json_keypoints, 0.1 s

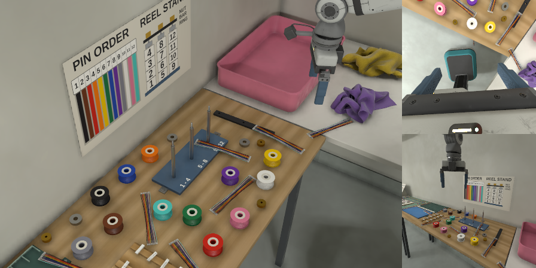R 453 -159 1180, 0 0 -100, 0 -100 0, 110. Base. Camera 695 856 1896, 4 -75 -66, -100 -6 1
{"arm": {"points": [452.5, -159.5, 1299.7, 452.9, -94.1, 1179.9, 452.8, -224.1, 1179.5]}, "base": [0.0, 0.0, 0.000]}

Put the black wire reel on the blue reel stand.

{"arm": {"points": [456.9, -154.4, 1298.5, 456.9, -89.4, 1178.4, 456.8, -219.4, 1178.5]}, "base": [10.7, -0.9, 0.121]}
